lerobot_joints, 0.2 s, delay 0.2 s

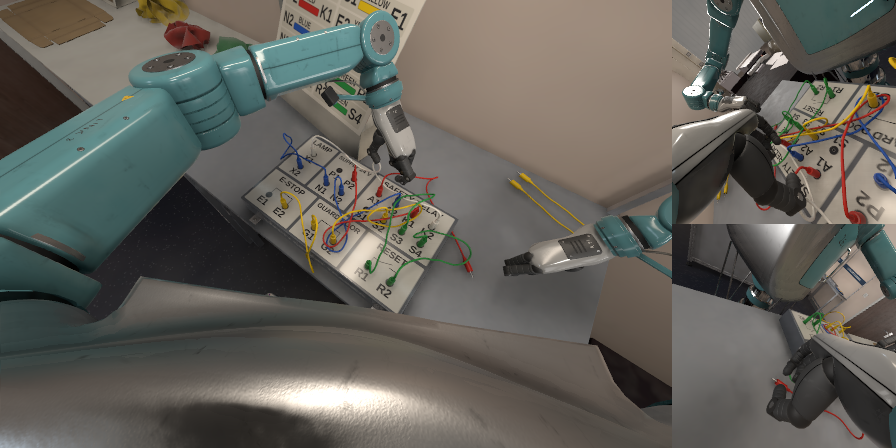R joints -10 76 2 116 108 -77 -84, 289 -343 902, -1 0 -100, -22 98 0, 9, tips 18 30 106, 18 64 108, 6 43 74. L joints 86 3 -84 59 116 -83 -82, 453 -55 968, -2 -2 -100, 70 71 -3, 32, tips 16 -14 108, 16 -79 109, 6 -44 74. Torso joints 320. Base. Camera 125 9 1354, 44 6 -90, 14 -99 0
{"right_j1.pos": -9.7, "right_j2.pos": 75.7, "right_j3.pos": 1.8, "right_j4.pos": 116.2, "right_j5.pos": 108.1, "right_j6.pos": -77.4, "right_j7.pos": -84.0, "right_grip.pos": 9, "right_thumb_x.pos": 17.7, "right_thumb_y.pos": 29.9, "right_thumb_z.pos": 105.9, "right_index_x.pos": 17.6, "right_index_y.pos": 64.1, "right_index_z.pos": 107.8, "right_middle_x.pos": 6.4, "right_middle_y.pos": 43.3, "right_middle_z.pos": 73.9, "left_j1.pos": 86.5, "left_j2.pos": 2.6, "left_j3.pos": -83.8, "left_j4.pos": 58.6, "left_j5.pos": 116.3, "left_j6.pos": -82.9, "left_j7.pos": -81.8, "left_grip.pos": 34, "left_thumb_x.pos": 15.8, "left_thumb_y.pos": -14.3, "left_thumb_z.pos": 108.0, "left_index_x.pos": 15.6, "left_index_y.pos": -79.3, "left_index_z.pos": 108.7, "left_middle_x.pos": 6.4, "left_middle_y.pos": -43.8, "left_middle_z.pos": 74.5, "t1.pos": 319.5, "forward.pos": 0.0, "left.pos": 0.0, "turn_left.pos": 0.0}

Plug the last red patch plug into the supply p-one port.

{"right_j1.pos": 2.3, "right_j2.pos": 64.0, "right_j3.pos": -5.0, "right_j4.pos": 116.6, "right_j5.pos": 99.3, "right_j6.pos": -87.5, "right_j7.pos": -80.9, "right_grip.pos": 9, "right_thumb_x.pos": 17.6, "right_thumb_y.pos": 30.1, "right_thumb_z.pos": 105.9, "right_index_x.pos": 17.5, "right_index_y.pos": 63.9, "right_index_z.pos": 107.7, "right_middle_x.pos": 6.3, "right_middle_y.pos": 43.4, "right_middle_z.pos": 74.1, "left_j1.pos": 86.4, "left_j2.pos": 2.5, "left_j3.pos": -83.9, "left_j4.pos": 58.5, "left_j5.pos": 116.3, "left_j6.pos": -82.9, "left_j7.pos": -81.9, "left_grip.pos": 34, "left_thumb_x.pos": 15.8, "left_thumb_y.pos": -14.0, "left_thumb_z.pos": 108.1, "left_index_x.pos": 15.0, "left_index_y.pos": -79.8, "left_index_z.pos": 108.6, "left_middle_x.pos": 6.4, "left_middle_y.pos": -43.6, "left_middle_z.pos": 75.2, "t1.pos": 320.3, "forward.pos": 0.0, "left.pos": 0.0, "turn_left.pos": 0.0}
